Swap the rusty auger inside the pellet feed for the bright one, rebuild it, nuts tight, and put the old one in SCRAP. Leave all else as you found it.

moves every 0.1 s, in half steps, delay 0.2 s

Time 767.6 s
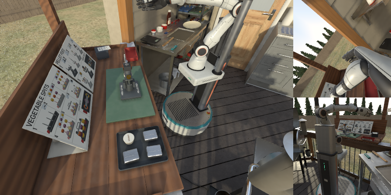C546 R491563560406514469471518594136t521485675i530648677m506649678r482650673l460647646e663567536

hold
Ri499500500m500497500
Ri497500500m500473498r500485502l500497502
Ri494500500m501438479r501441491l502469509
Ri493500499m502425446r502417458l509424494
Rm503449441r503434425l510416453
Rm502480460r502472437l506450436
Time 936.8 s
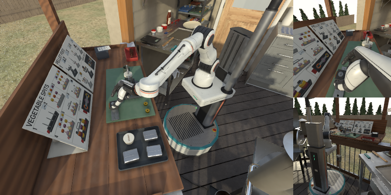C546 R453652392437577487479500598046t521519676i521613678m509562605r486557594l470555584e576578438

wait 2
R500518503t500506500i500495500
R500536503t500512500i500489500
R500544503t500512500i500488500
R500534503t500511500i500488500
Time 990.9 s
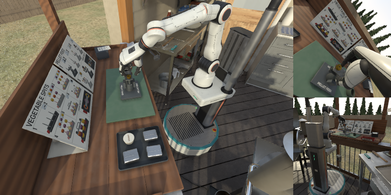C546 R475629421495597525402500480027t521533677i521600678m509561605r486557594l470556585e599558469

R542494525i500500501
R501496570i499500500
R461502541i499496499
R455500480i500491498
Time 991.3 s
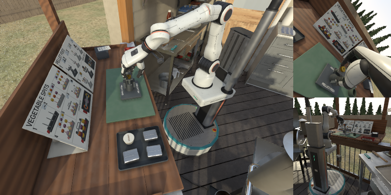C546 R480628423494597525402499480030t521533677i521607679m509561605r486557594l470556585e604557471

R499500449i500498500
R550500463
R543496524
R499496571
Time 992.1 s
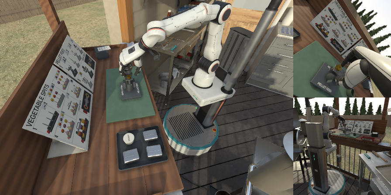C546 R475629421495597525402500480027t521533677i521600678m509561605r486557594l470556585e599558469

R543496527
R499496571
R459502542i499496499
R454502479i500491498
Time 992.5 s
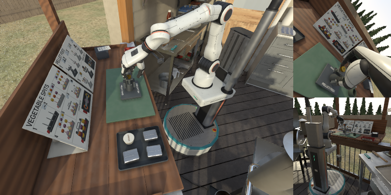C546 R480628423494597525402499480031t521533677i522608679m509561605r486557594l470556585e604557471

R499500449
R550500466i499500500
R545496525
R499496571
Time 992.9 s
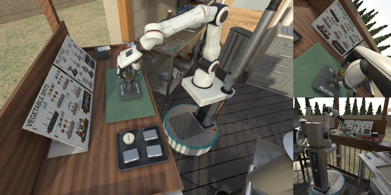C546 R479629416495597525402500480027t521533677i522600678m509561605r486557594l470556585e601558469

R459500542i499496500
R453502482i500490499
R499500449i500497500
R550500466i500499500
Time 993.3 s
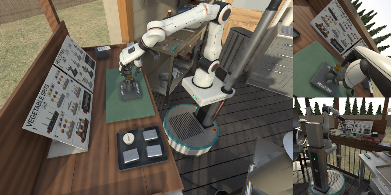C546 R474629419495597525402500480027t521533677i521600678m509561605r486557594l470556585e599558469

R543496527
R499498571
R459502542
R455500480i500491499
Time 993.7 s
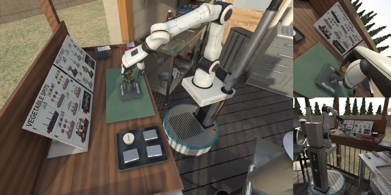C546 R480629423494597525402499480030t521533677i521607679m509561605r486557594l470556585e604557471

R500500448i500498499
R549500465
R542496525
R498496572
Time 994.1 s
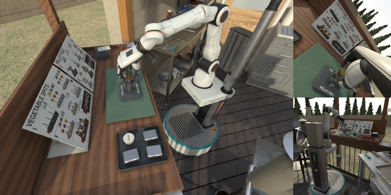C546 R479629416495597525402500480026t521533677i521599678m509561605r486557594l470556585e601557469

R461502541
R455502480i500491500
R499500449i500498500
R550500466
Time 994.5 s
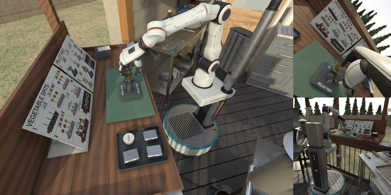C546 R474629419495597525402500480027t521533677i521600678m509561605r486557594l470556585e599558469

R543496527
R499496571
R459500542
R455502483i499491499
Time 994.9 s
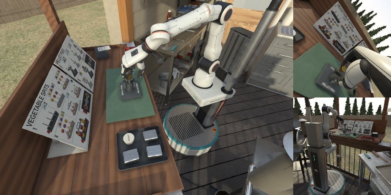C546 R479629424494597525402499480029t521532677i521604678m509561605r486557594l470556585e604557471

R499502449
R550500466i500499500
R542494525
R501496572
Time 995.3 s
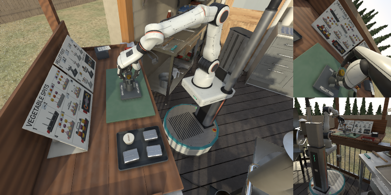C546 R481629417494597525402500480027t521532677i521600678m509561605r486557594l470556585e601557469

R469502547
R465502493i499491499
R476500471i500497500
Ri500499500
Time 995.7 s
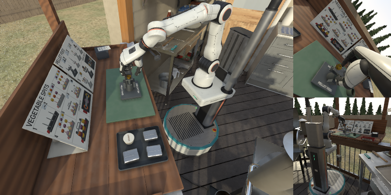C546 R475629421495597525402500480027t521533677i521600678m509561605r486557594l470556585e600557470

hold
hold
hold
hold
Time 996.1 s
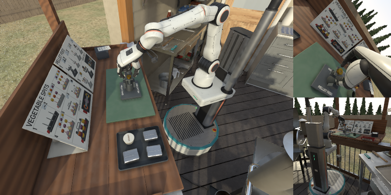C546 R475629421495597525402500480027t521533677i521600678m509561605r486557594l470556585e599558469

R527498483500498500500
R549498472
R533496517
R494498568
R461500541
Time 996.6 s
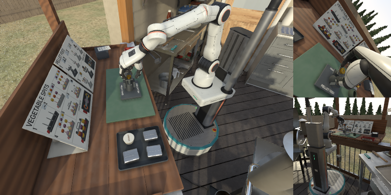C546 R481629417494597525402499479027t521533677i522600678m509561605r486557594l470556585e603557470

R456500479i500492499
R499500446i500498500
R551500465
R545496525i499500500
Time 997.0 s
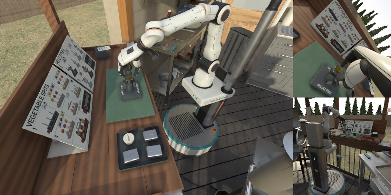C546 R474629420495597525402500479027t521533677i522600678m509561605r486557594l470556585e598558468

R501496570
R461500541
R455502480i500491499
R499502449i500498500
